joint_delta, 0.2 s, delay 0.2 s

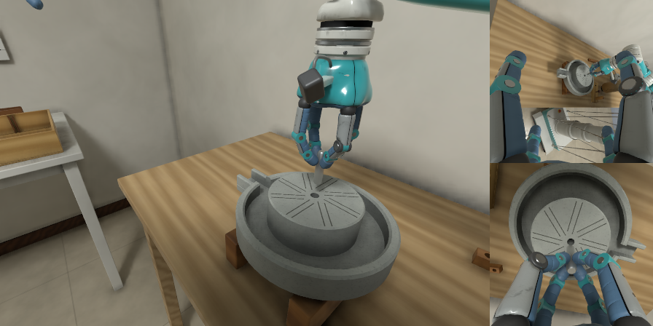R joints 77 -4 -50 55 59 -101 26, 465 85 199, -1 1 -100, 77 63 0, 7, tips 0 -11 123, 11 0 123, 0 10 123, -10 0 123. L joints 13 82 24 86 -56 91 -43, 412 494 454, 44 -69 -58, 36 -45 82, 126, tips 0 73 123, 73 0 123, 0 -73 123, -73 0 123. Torso joints 522. Base. Head 28 28. Camera 157 43 344, 78 41 -47, 47 -88 0

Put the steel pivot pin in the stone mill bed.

R493493493485493515492493t500509495i487497493m502491496r510497495 L499500501501500500500500t500500500i501500500m500500500r500500499 B500500500 E499500
